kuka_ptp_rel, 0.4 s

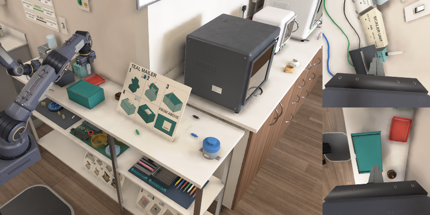R joints -12 60 20 45 -33 83 -65, 630 -37 1057, 4 7 -100, 100 7 4, 0. L joints 6 34 -11 124 -5 -48 54, 563 297 993, 91 9 -39, 40 -35 85, 0. Torso joints 567. Base. Camera -254 -1287 1937, 62 49 -62, 62 -79 -1

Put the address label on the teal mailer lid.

R: PTP_REL {A1 -0.02, A2 0.04, A3 -0.01, A4 -0.05, A5 -0.01, A6 0.02, A7 0.00}
L: PTP_REL {A1 -12.71, A2 1.20, A3 3.96, A4 0.43, A5 21.35, A6 0.35, A7 -3.60}
